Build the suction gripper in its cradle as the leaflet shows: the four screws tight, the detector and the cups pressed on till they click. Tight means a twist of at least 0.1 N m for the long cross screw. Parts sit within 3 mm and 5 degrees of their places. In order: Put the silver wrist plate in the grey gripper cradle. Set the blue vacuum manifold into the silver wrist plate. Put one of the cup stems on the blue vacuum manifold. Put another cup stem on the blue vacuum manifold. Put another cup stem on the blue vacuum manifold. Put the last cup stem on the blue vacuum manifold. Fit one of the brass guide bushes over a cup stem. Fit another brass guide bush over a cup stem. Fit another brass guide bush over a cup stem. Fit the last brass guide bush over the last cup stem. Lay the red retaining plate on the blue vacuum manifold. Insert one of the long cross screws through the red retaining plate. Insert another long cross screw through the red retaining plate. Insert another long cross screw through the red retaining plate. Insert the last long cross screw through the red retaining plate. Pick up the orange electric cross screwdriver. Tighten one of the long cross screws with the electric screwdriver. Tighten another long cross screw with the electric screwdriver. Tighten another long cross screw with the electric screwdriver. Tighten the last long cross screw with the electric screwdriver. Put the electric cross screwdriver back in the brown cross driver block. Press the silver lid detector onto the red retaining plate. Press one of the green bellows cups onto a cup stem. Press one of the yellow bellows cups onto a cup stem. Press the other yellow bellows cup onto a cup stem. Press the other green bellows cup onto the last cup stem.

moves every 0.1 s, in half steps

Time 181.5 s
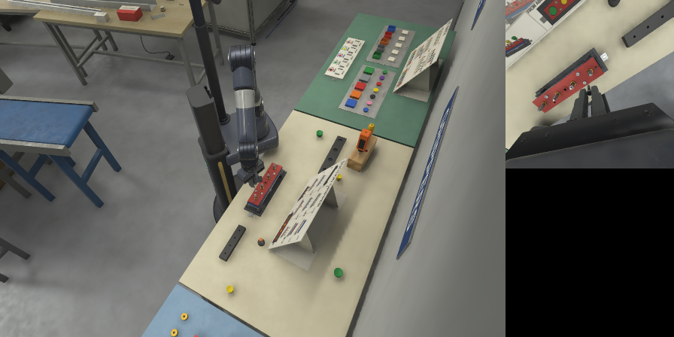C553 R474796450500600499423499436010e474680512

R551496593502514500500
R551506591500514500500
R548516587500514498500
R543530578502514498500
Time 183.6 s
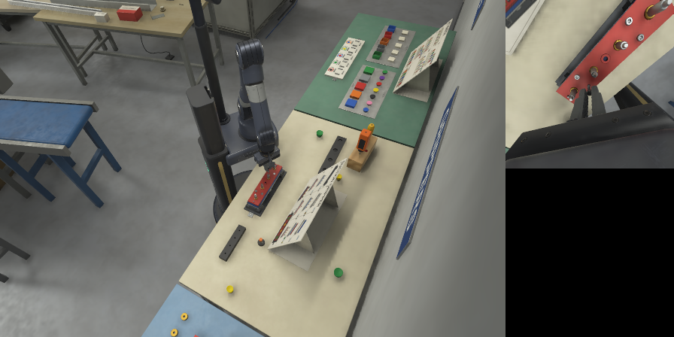C553 R490814480499600501413500451010e481680514

R502510500
R502510500
R500510500
R500510502
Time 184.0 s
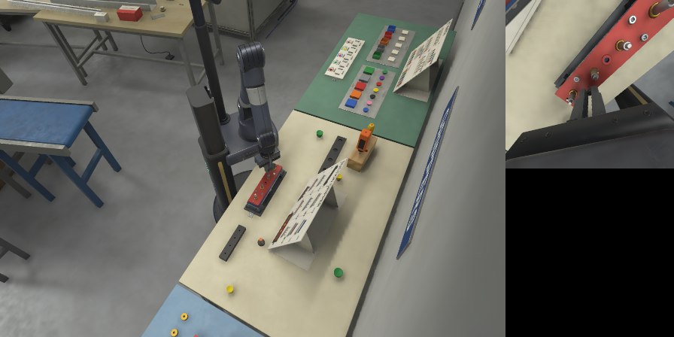C553 R490816479499600501413500451010e482681511

R500510502
R500510500
R500510500
R500510500
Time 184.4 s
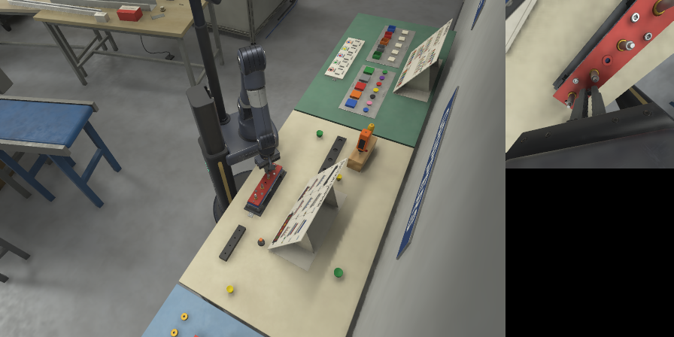C553 R490819479499600501413500451010e483682508

R500510502
R500508500
hold
R500500500
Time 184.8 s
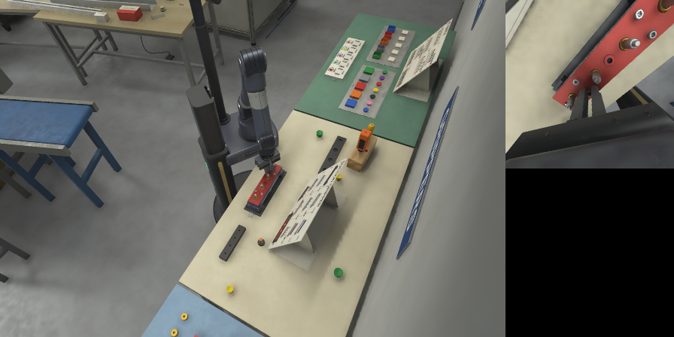C553 R490820480499600502413500451010e483682506

hold
hold
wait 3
R500500500500500500514
R500500500500500500509
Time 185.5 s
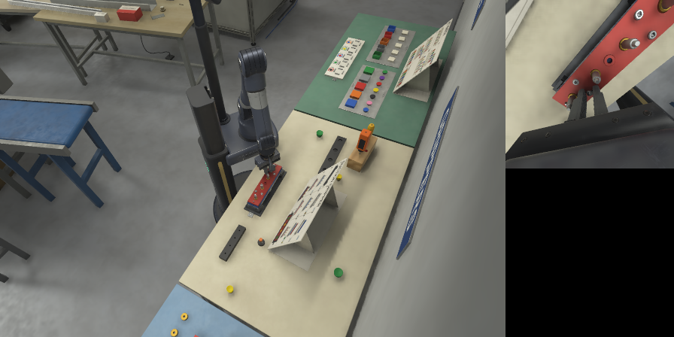C553 R490820480499600501413500451015e483682507

hold
hold
R502498500
R502486500
R500472500
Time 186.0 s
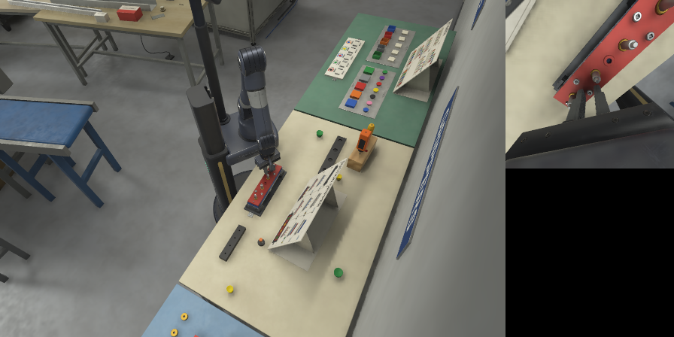C553 R490818479499600501413500451019e483682508

R500460502
R502450502500500500540
R510442503500498500540
R523436503500496500540
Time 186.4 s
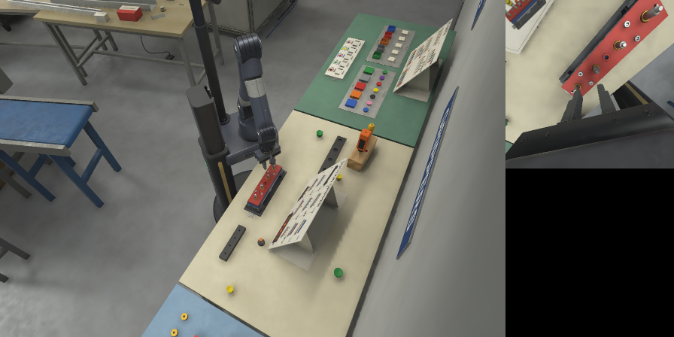C553 R491807480499600501413500450035e480678521

R545434507500494500539
R568434510500490500500
R584438511500490500500
R590444512502490500500
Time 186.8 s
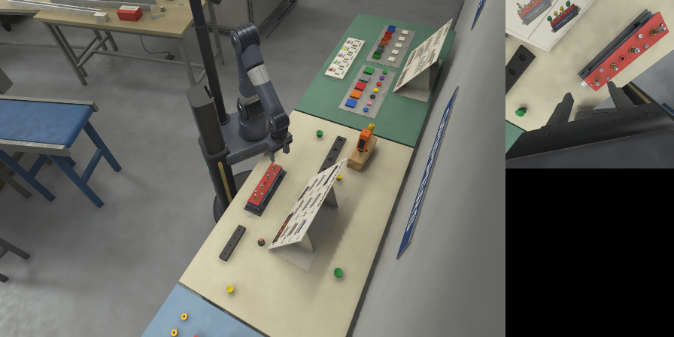C553 R504794482499600500416499445067e477676534

R594452513502488500500
R598458515500488498500
R598464515500490498500
R598466515502490498500
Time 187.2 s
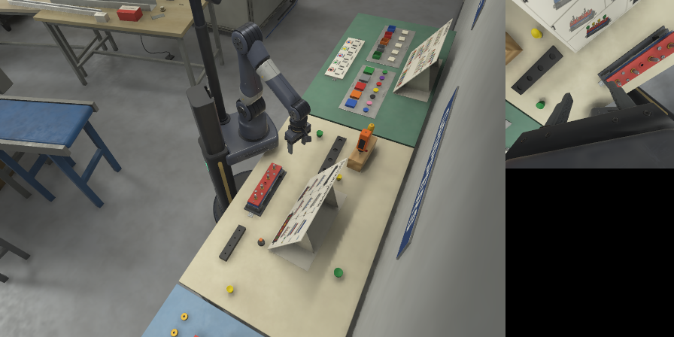C553 R527783486499600500422499438070e479676535

R602466515502490498500
R603470517500490498500
R603474517500488498500
R602476515502488500500
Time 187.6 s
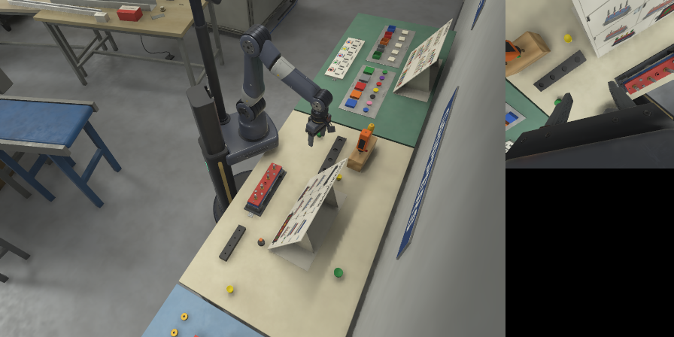C553 R548777489499600500427500431070e487677531

R602476515502490500500
R602478515500490498500
R603480517500490498500
R603482517500488498500
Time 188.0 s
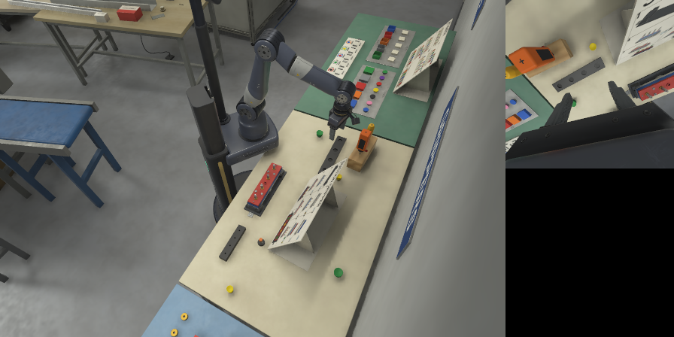C553 R570772493499600500433500426070e500680527

R603486517500488498500
R603488517500490498500
R596494515500490498500
R590498514500490498500
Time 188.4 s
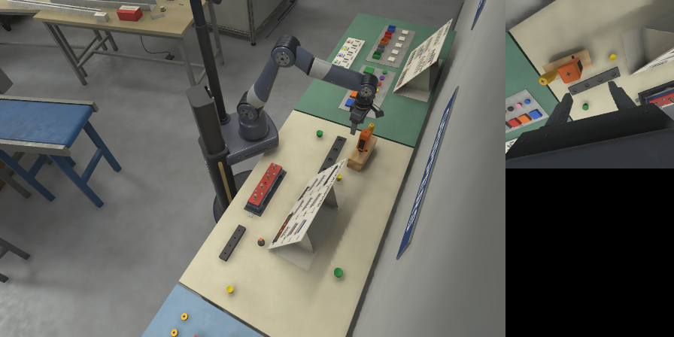C553 R590770496500600500438500421070e515687525

R572504510
R553512508500496498500
R531518505
R512520503
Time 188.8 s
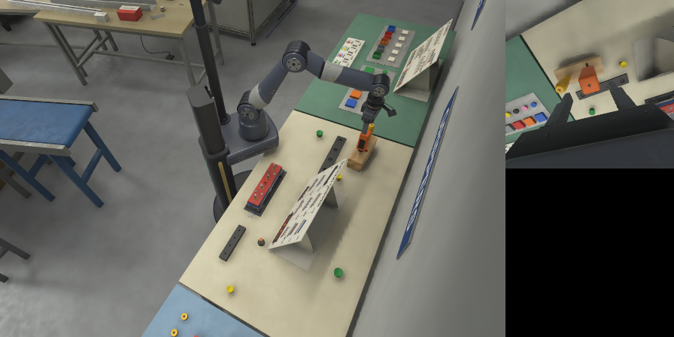C553 R602773497500600500441500419070e525693523

R502514500502500500500
R498508500
hold
R498500500
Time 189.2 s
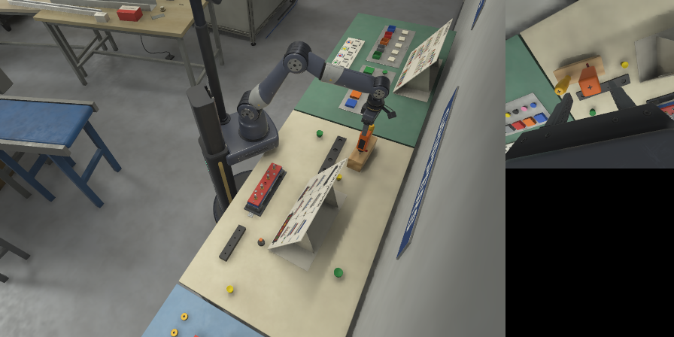C553 R603774498500600501441501419070e526693523

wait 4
R496498500
hold
R496498498
hold
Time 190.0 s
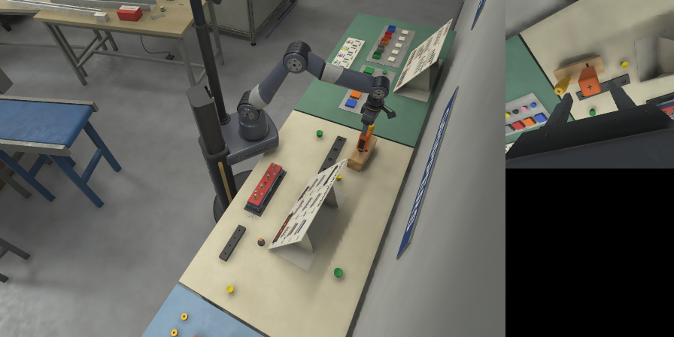C553 R602774497500600501441501419070e526693523

hold
hold
R498510502
R498524502498498500500
R498546502
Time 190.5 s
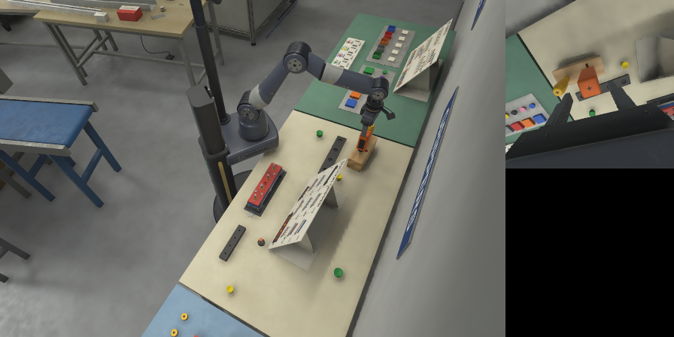C553 R602777498500600500442500419070e526694523

R500564502
R500570500500500498500
R498564500500500498486
R498552500
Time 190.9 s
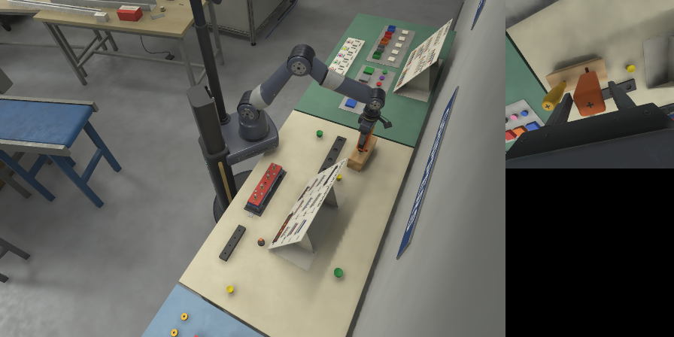C553 R602791498500600500442500419069e530697522

R498540500
R498524500
R498512500
R498504500
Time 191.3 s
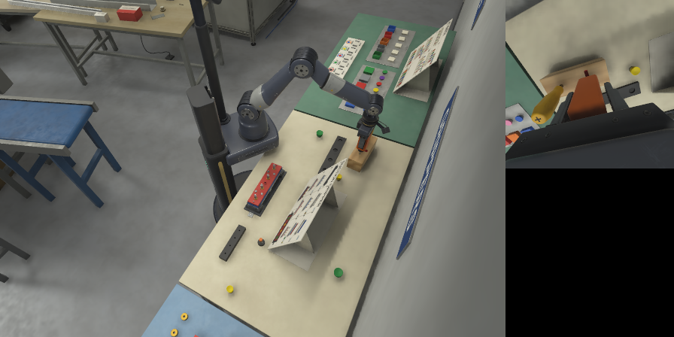C553 R602797498500600500442500419056e532699521

hold
hold
R500498500500500500460
R500498500500500500460
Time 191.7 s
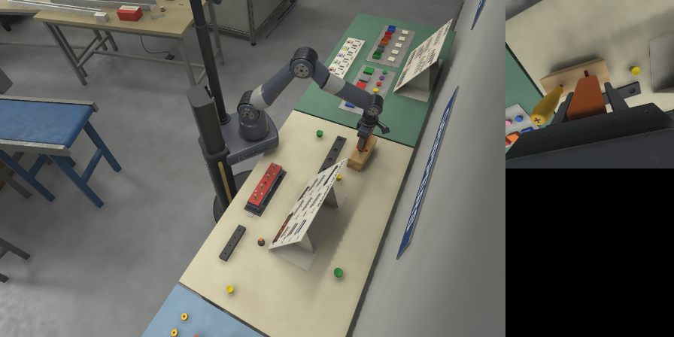C553 R602798498500600500442500419053e532699521

R498498500500500500460
R498498500500500500460
R498498500500500500490
R498498500500500500490
R498498500500500500490
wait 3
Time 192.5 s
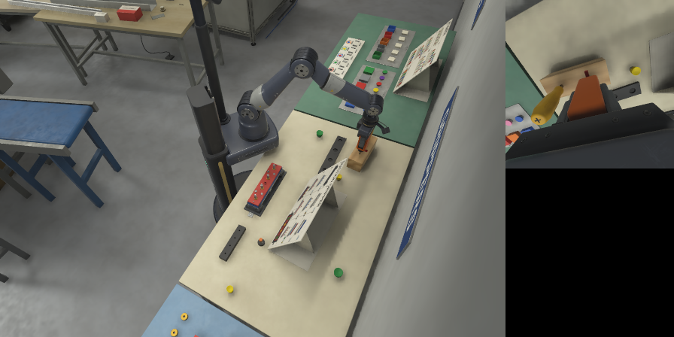C553 R603798498501600500442500419042e532699521

hold
R498482500
R498464500
R498448500
R498440500
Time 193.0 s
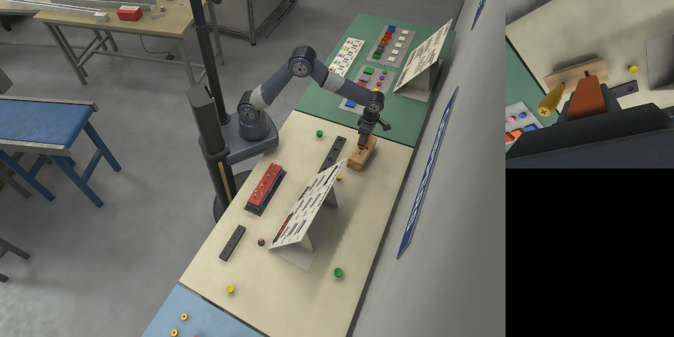C553 R602793498501600500442500419042e530697522

R498430500
R492426499
R471434495
R444446488500498500500
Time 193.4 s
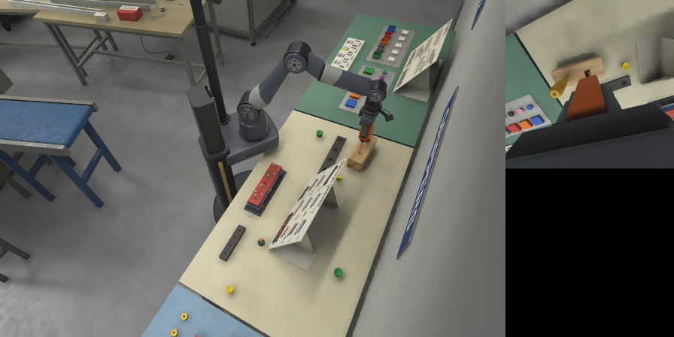C553 R601779498501600500442500419042e524692523

R416462483
R397470480500498500500
R391478478500498500500
R389482478500496500500
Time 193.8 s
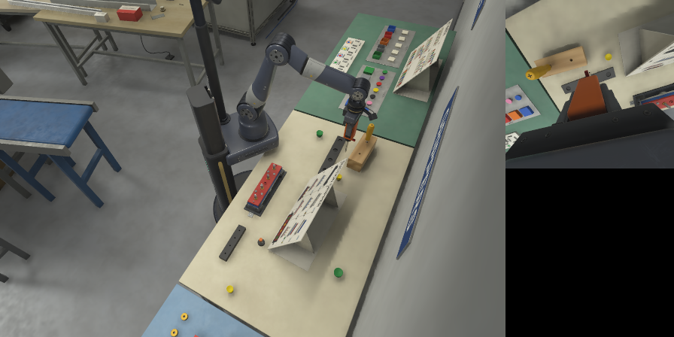C553 R580771493501600500443501418042e508683525

R389486478
R389488478
R391492478498498502500
R389494476498496502500
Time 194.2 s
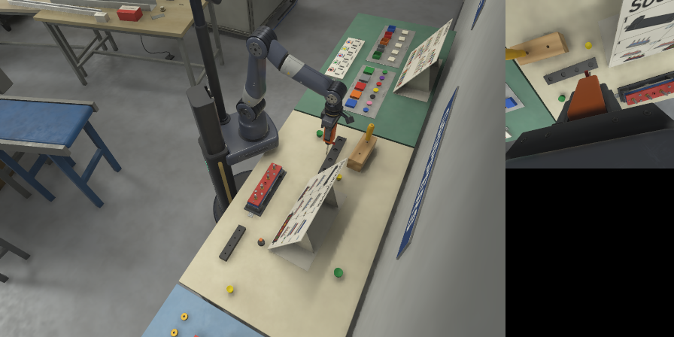C553 R556770488501600500445500417042e491678530

R389496476
R391496478500498500500
R391498478500498500500
R391502476500498502500
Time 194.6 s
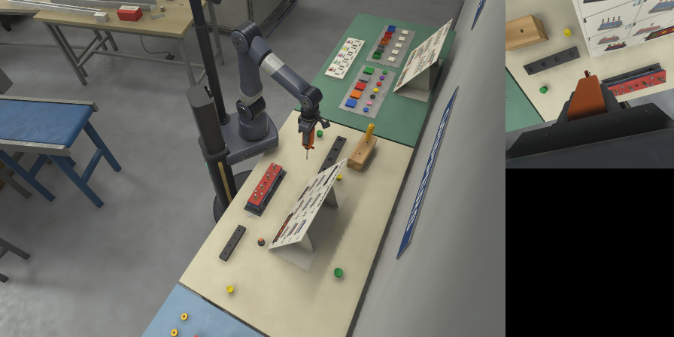C553 R533769484502600499447501415042e477676537

R389506476500496502500
R391508476
R399510477
R405516479498498502500
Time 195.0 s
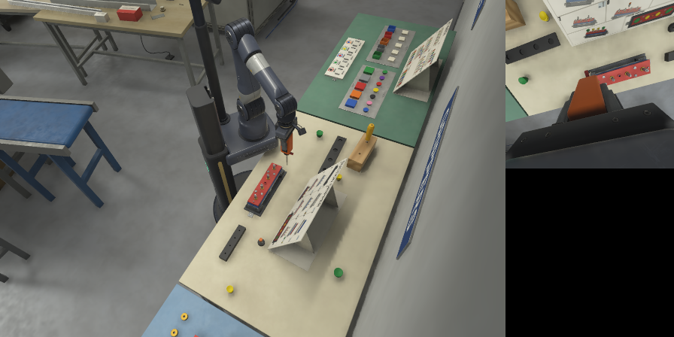C553 R510772479502600500448501415042e472676544

R424522483
R444526486500498502500
R469526491
R487524495
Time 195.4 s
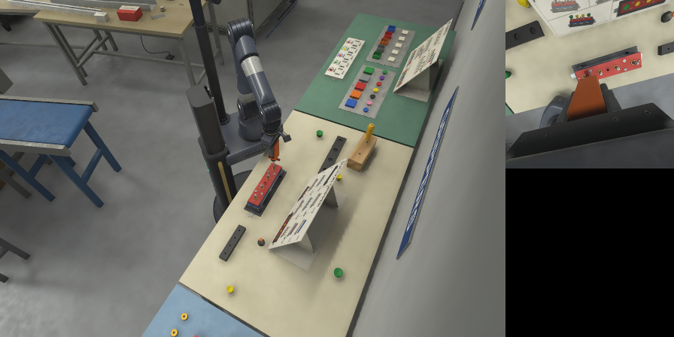C553 R497777476501600499449500414042e473676544

R498518500
R502508500
R502502500
hold
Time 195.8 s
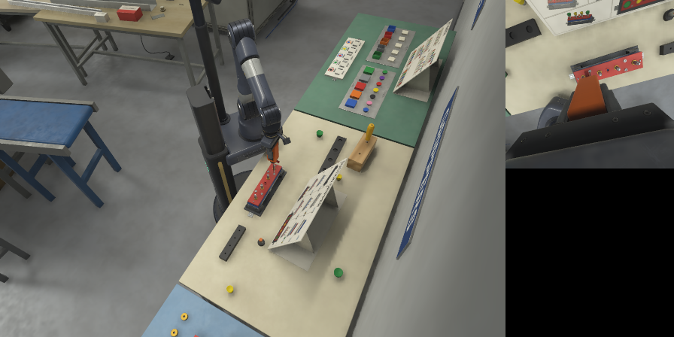C553 R497780476501600499449500414042e473676543

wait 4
R502498500
hold
R502498500
hold
hold
R500500500
R500506500
